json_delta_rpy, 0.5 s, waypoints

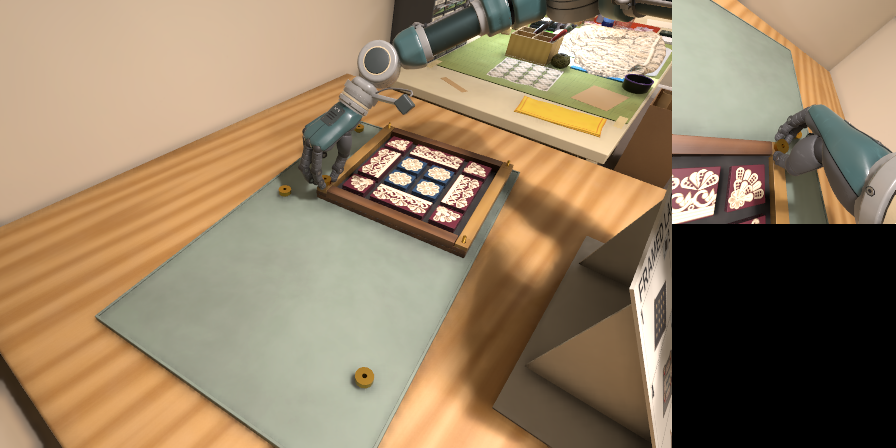R 631 -227 52, 2 4 -100, 62 78 4, 16, tips 15 32 124, 25 61 126, 6 65 125, -10 40 63, -21 40 56. Base. Camera 407 395 522, 23 -71 -66, -94 -34 3

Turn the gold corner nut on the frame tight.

{"arm": {"position": {"x": 0.6, "y": -1.1, "z": 0.8}, "rotation": {"roll": -0.1, "pitch": -0.5, "yaw": -13.5}, "grip": 0.01, "thumb": {"thumb_x": 1.8, "thumb_y": 12.2, "thumb_z": -3.9}, "index": {"index_x": -1.8, "index_y": -8.5, "index_z": -2.8}, "middle": {"middle_x": -1.0, "middle_y": -9.0, "middle_z": -3.1}, "ring": {"ring_x": 0.1, "ring_y": 0.4, "ring_z": -5.3}, "little": {"little_x": -0.1, "little_y": 0.1, "little_z": -2.9}}}
